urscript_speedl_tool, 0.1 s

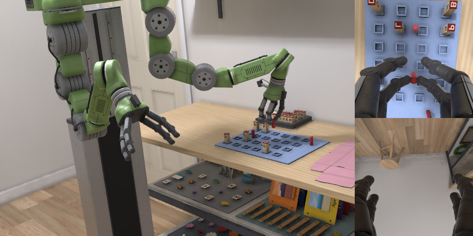R -116 435 1256, 44 71 -55, 78 0 63, 126, tips 18 -74 147, 18 74 147, -18 74 147, -18 -74 147. L 317 604 1937, -20 96 20, 73 1 68, 21, tips 18 19 146, 18 -19 147, -18 -12 145, -18 13 145. Base. Camera 1518, -3 28 96, 99 10 0

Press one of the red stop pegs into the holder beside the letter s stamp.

speedl(in_tool([0.000, 0.000, 0.000, 0.00, 0.00, 0.00]), a=5) # right
rq_move(0) # right
set_thumb([0.000, 0.000, 0.000]) # right
set_index([0.000, 0.000, 0.000]) # right
set_middle([0.000, 0.000, 0.000]) # right
set_ring([0.000, 0.000, 0.000]) # right
speedl(in_tool([0.191, 0.188, 0.058, 0.00, 0.00, 0.00]), a=5) # left
rq_move(212) # left
set_thumb([0.000, 0.000, 0.000]) # left
set_index([0.000, 0.000, 0.000]) # left
set_middle([0.000, 0.000, 0.000]) # left
set_ring([0.000, 0.000, 0.000]) # left
set_base([0.000, 0.000, 0.00])
